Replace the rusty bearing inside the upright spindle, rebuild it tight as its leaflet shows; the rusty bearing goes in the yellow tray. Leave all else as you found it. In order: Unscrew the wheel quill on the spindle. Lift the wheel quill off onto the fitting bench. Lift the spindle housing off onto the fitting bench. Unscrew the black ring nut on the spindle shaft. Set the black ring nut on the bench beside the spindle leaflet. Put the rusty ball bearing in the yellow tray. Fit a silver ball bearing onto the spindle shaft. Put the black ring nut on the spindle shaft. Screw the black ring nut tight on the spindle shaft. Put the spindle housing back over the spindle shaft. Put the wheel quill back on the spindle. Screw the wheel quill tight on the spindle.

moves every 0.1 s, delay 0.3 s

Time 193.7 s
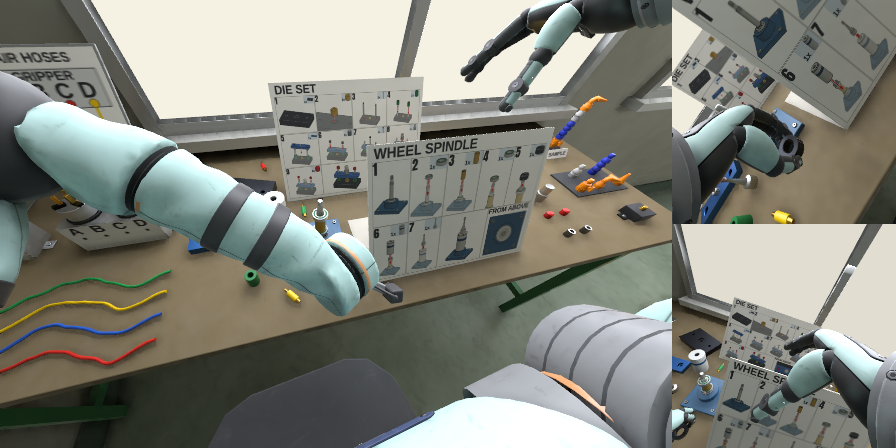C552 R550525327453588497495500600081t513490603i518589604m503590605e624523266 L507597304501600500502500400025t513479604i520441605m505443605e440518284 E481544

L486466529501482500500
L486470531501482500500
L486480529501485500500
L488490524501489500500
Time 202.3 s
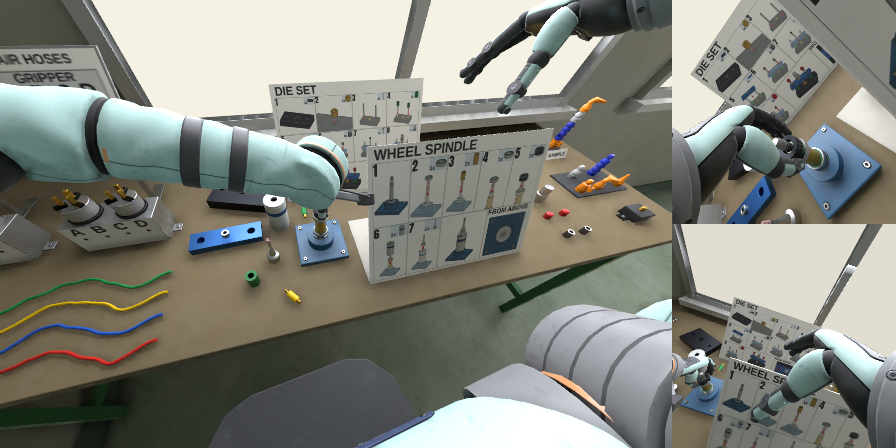C552 R550526327453588497495500600081t513490603i518589604m503590605e624523266 L497590330501600500529499404032t513483604i520438605m505438606e438519284 E481544

Lt502488498i500504499m500505498
Lt502480495i499506498m500508496
L499498498500502500500i499507498
L499498498500513500500t501480494i499509497m499510496
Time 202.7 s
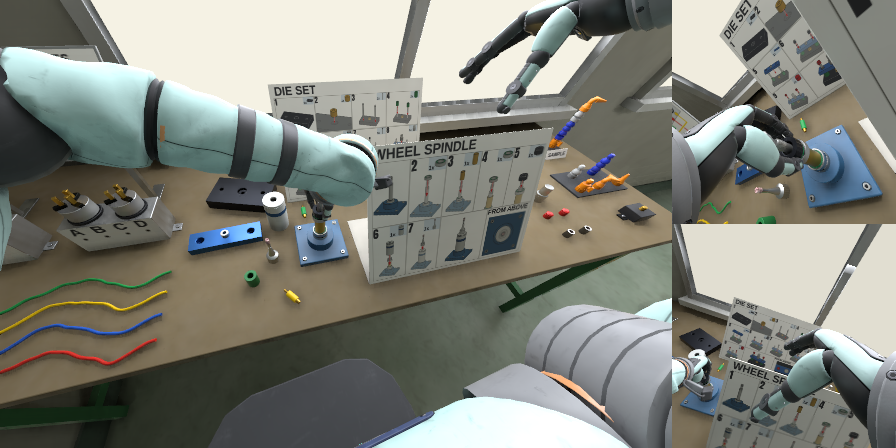C552 R549526327453588497495500600081t513490603i518589604m503590605e624523266 L497590330500600500551500414028t512482604i520442606m505442606e444517283 E481544

L499498499500527500500i499509498
L498498499500541499500
L498498499500550499500
L498499499500554500500
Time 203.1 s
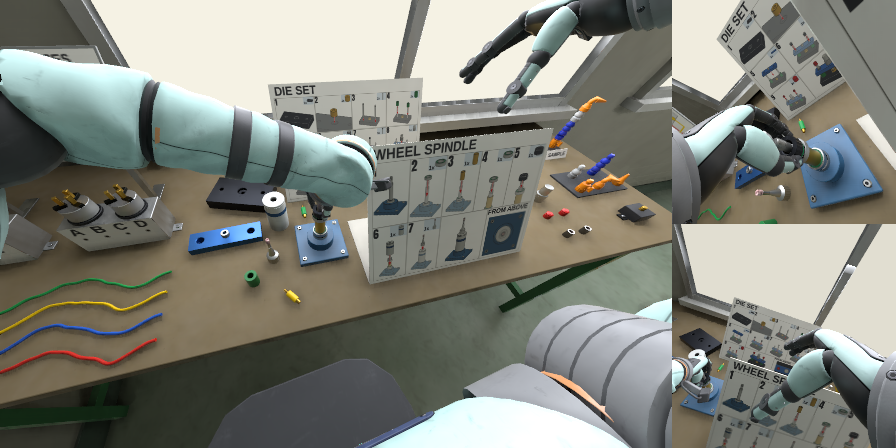C552 R549526327453588497495500600081t513490603i518589604m503590605e624523266 L496590330500600500539500408025t513479604i520443605m505442605e437520284 E481544

L499499499500555500500e461529494
L499499499500555499500
L499499499500555499500
L499499499500554499500
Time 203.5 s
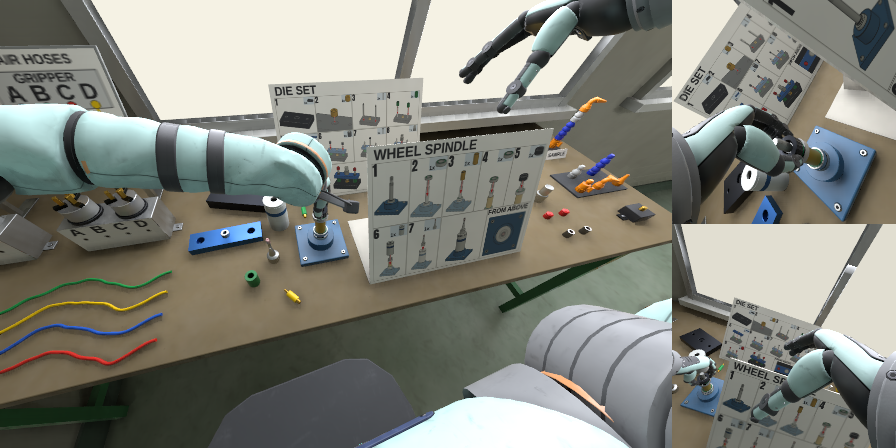C552 R550526327453588497495500600081t513490603i518589604m503590605e624523266 L497590330499600499465499406025t514479604i520442605m504442605e418532283 E481544

L499498500500555499500
L499498500499555499500t499482495
L499499499499553499500t498486496i499507498m501508498
L500499499499546499500t499495499i500503499m500503499
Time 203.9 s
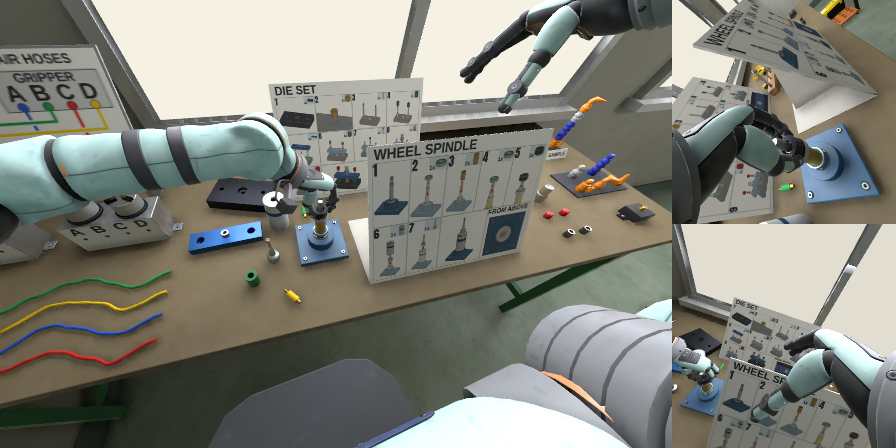C552 R550526327453588497495500600081t513490603i518589604m503590605e624523266 L497590330498600500407499463025t514479604i520442605m504442605e415545283 E481544

L500498499500533499500t500501500i500499500m500499500
L500498498500506499500t500501500
L499499498500480500500t499502500i500498500m500498500
L499499498500461501500t499502500i500498500m500498500
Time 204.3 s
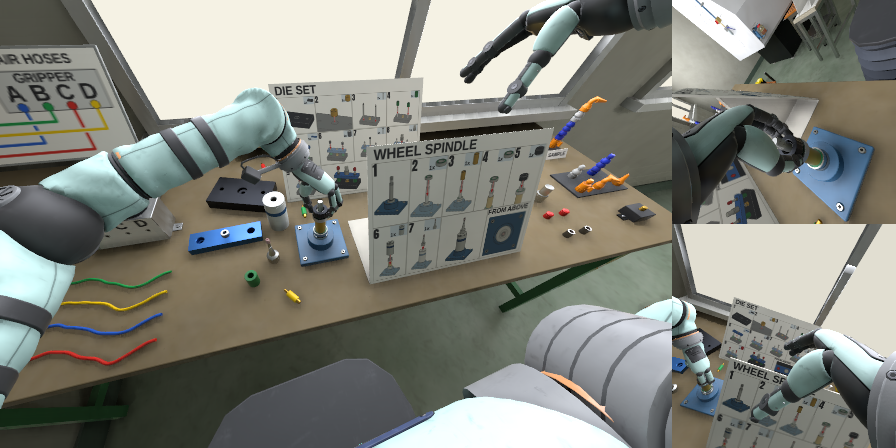C552 R550526327453588497495500600081t513490603i518589604m503590605e624523266 L497590330500600500406500534026t514480604i520441605m505441605e429551287 E481544

L499498498500450500500t500503500i500497500m500497500
L500497498500446499500i499497500e472471490
L500498498500445499500i500498500
L500498498500445499500t499501500
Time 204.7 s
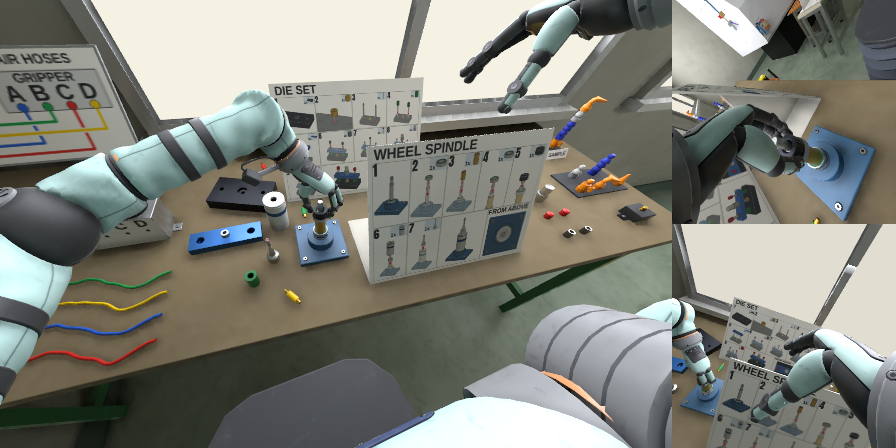C552 R550526327453588497495500600081t513490603i518589604m503590605e624523266 L497590330499600500400499498031t514482604i520439605m505439605e417548284 E481544

L501498498500445499500
L500498499500445500500i500501500
L500498499501445500500m501500500
L500498499501444501500
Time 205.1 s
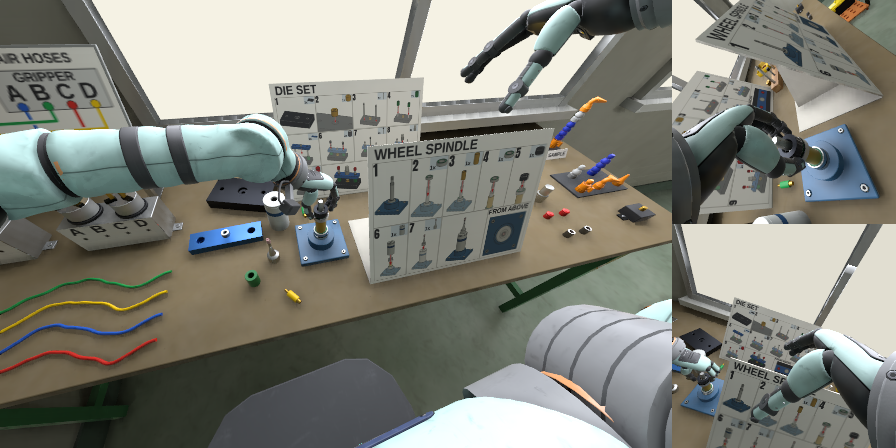C552 R550526327453588497495500600081t513490603i518589604m503590605e625523266 L497590330500600499434499425035t514484604i520437605m505437605e416530282 E481544

L499497499501446501500t499497500i500503500m501503500
L499497499501454501500t499495500i500506500m500505500
L500498499501467501500m500505500
L499498499500494501500t500496500i500505500m500505500
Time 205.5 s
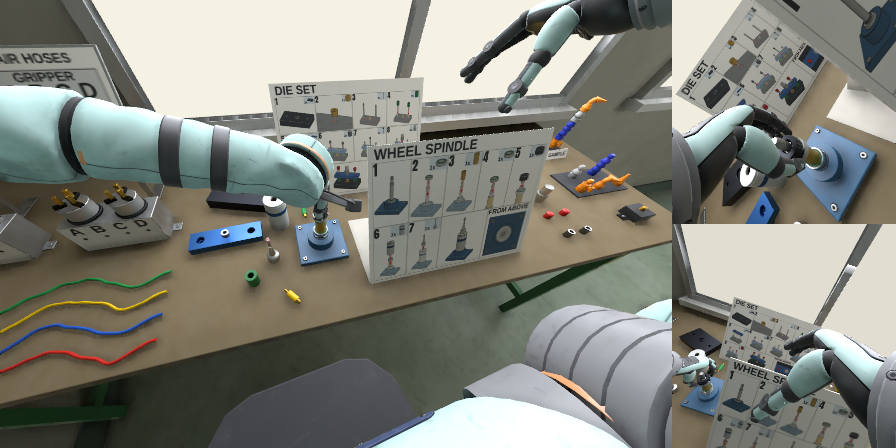C552 R550526327453588497495500600081t513490603i518589604m503590605e624523266 L497590330501600499511499401034t513484604i520437605m505437605e435518283 E481544

L499498499500521501500t501494499i499503499m500502499
L498498499500539501500t502487497i499506498m500506497
L498499498500550500500t502481494i498508497m499508496
L499498498500554499500i499508498
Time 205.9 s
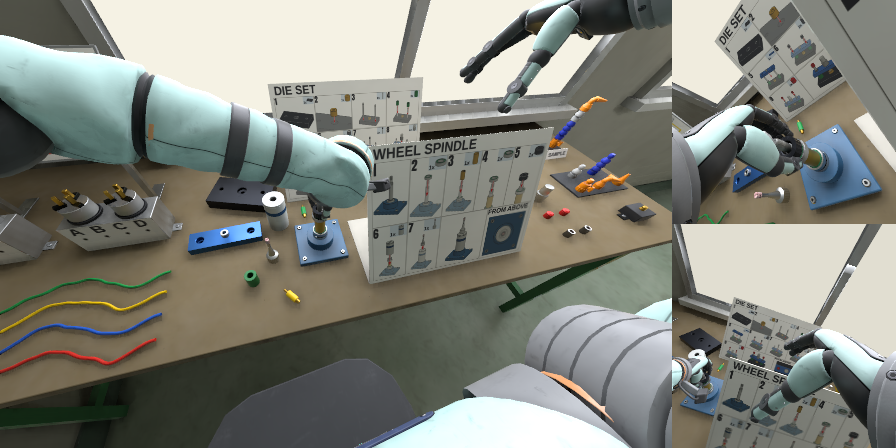C552 R549526327453588497495500600081t513490603i518589604m503590605e624523266 L496590330500600500538499407027t512481605i521442606m506442606e438517283 E481544

L499498499500555499500t500481494i499510497m500509497
L499498499501555500500t499482495
L499498499501555499500
L499498499500555499500
